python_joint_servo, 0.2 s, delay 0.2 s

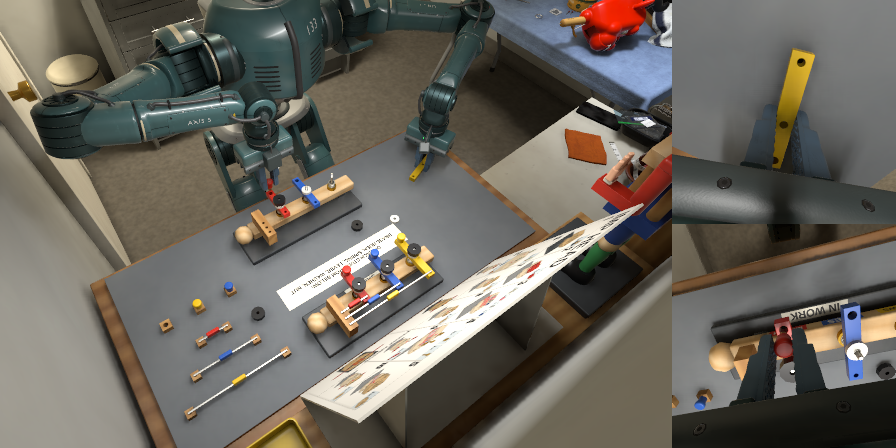R joints 119 52 -108 137 106 -81 81, 297 -172 987, 0 0 -100, 1 100 0, 16. L joints 86 59 -95 121 -96 84 -7, 383 228 884, 0 0 -100, -93 -36 0, 15. Torso joints 366. Base. Camera 895 -431 1699, -48 36 -80, 58 82 2
right.servo_j([2.077, 0.913, -1.879, 2.397, 1.852, -1.419, 1.421])
right.gripper.move(0.016)
left.servo_j([1.501, 1.023, -1.660, 2.105, -1.679, 1.462, -0.114])
left.gripper.move(0.015)
torso.move(0.366)
base.move(0.000, 0.000, 0.000)

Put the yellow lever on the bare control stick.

right.servo_j([2.052, 0.913, -1.896, 2.407, 1.814, -1.401, 1.431])
right.gripper.move(0.000)
left.servo_j([1.500, 1.022, -1.661, 2.104, -1.683, 1.461, -0.113])
left.gripper.move(0.000)
